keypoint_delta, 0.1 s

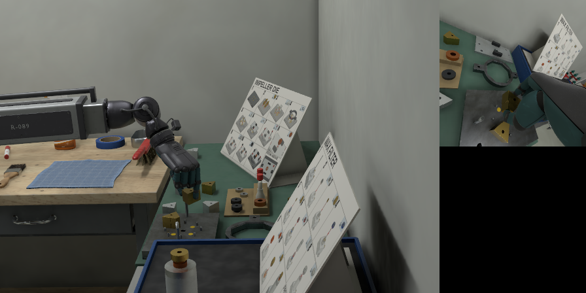R -108 561 1518, 1 100 1, 75 0 -66, 9, tips 15 30 122, 16 75 123, 7 33 70, -8 29 64, -17 31 57. Base. Camera 1573, -1 28 96, 100 4 0

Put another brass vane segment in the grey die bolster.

R505527459510500493494500502t502522492i502478496m500500500r500500499l501500501 B500500500
